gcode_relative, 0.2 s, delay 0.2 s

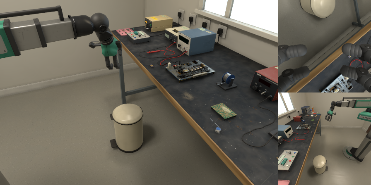R 427 609 1006, -6 49 -87, -28 83 49, 45, tips 18 -31 131, 18 31 131, -18 31 131, -18 -31 131. Camera 883 -155 1429, -33 75 -57, 92 39 -3

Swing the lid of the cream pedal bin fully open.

G91 G1 X-37.4 Y28.2 Z5.1 A2.0 B-0.4 C1.0 S45.4
